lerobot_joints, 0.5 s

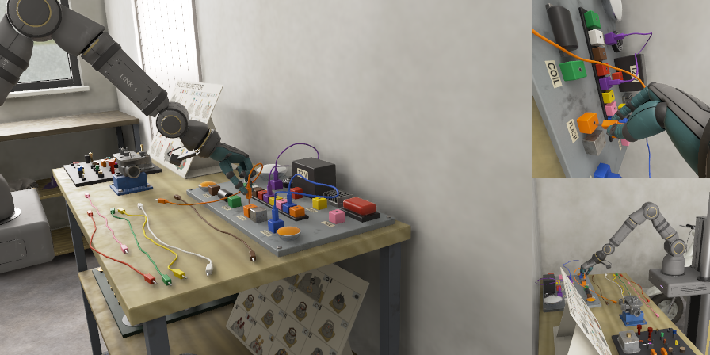R joints 0 31 -9 110 21 -10 -53, 578 -104 77, 19 -47 -86, 96 26 7, 1, tips 12 28 105, 15 46 106, 6 37 55. Torso joints 578. Base. Camera 135 -1035 378, 45 85 -26, 88 -48 -6
{"j1.pos": -0.1, "j2.pos": 31.2, "j3.pos": -9.4, "j4.pos": 109.6, "j5.pos": 21.3, "j6.pos": -10.1, "j7.pos": -52.6, "grip.pos": 1, "thumb_x.pos": 11.9, "thumb_y.pos": 27.9, "thumb_z.pos": 105.4, "index_x.pos": 14.8, "index_y.pos": 45.6, "index_z.pos": 106.2, "middle_x.pos": 5.6, "middle_y.pos": 36.9, "middle_z.pos": 54.8, "t1.pos": 578.4, "forward.pos": 0.0, "left.pos": 0.0, "turn_left.pos": 0.0}

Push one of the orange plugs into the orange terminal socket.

{"j1.pos": 7.5, "j2.pos": 32.4, "j3.pos": -1.5, "j4.pos": 110.2, "j5.pos": 19.0, "j6.pos": -14.5, "j7.pos": -52.4, "grip.pos": 0, "thumb_x.pos": 14.2, "thumb_y.pos": 39.0, "thumb_z.pos": 102.4, "index_x.pos": 15.7, "index_y.pos": 35.6, "index_z.pos": 103.1, "middle_x.pos": 5.5, "middle_y.pos": 36.8, "middle_z.pos": 54.9, "t1.pos": 578.8, "forward.pos": 0.0, "left.pos": 0.1, "turn_left.pos": 0.0}
